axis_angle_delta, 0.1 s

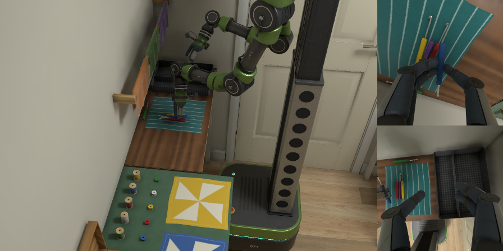R 436 -222 217, 50 0 -87, 0 -100 0, 59, tips 0 -39 145, 12 37 147, -12 37 147. L 450 37 62, 11 -2 -99, -32 94 -6, 8, tips 0 13 145, 12 -11 147, -12 -11 147. Base. Camera 181 1669 1506, 10 -73 -68, -99 -13 0

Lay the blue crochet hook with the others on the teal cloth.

right gripper: 5.9; thumb: 0.0 0.0 0.0; index: 0.0 0.1 0.0; middle: 0.0 0.1 0.0
left position: 1.1 -2.0 -0.2; rotation: 0.12 0.21 -0.97 10.8; gripper: 0.0; thumb: 0.0 -1.0 -0.4; index: 0.0 0.8 -0.3; middle: 0.0 0.9 -0.4
base: 0.0 0.0 0.0
